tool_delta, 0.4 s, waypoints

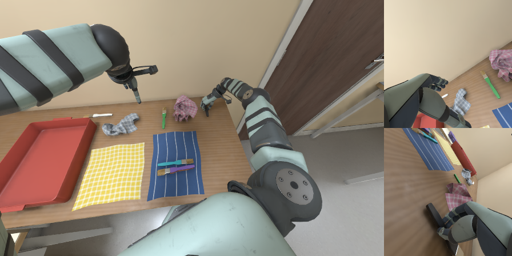R 97 619 582, -2 100 7, -98 0 -21, 11, tips 14 29 104, 17 53 105, 3 52 105, -11 47 102. L -214 325 387, 0 100 0, 47 0 -88, 81, tips 13 10 103, 18 -89 104, 3 -89 105, -11 -90 102. Base. Head -28 55. Camera 641, 0 82 57, 100 0 0

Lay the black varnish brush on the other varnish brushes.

R538507458501500509489t499517494i500490497m501494498r500499500 L500501499500500500500 B500500500 E500500
